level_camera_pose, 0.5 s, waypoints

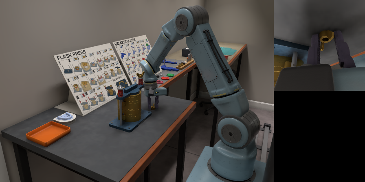R 69 467 1032, 4 98 -17, 98 0 21, 25. Camera 483, 0 35 94, 100 0 0
R517617508504598483598500521025

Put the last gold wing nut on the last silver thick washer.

R517617508504598483598500521000
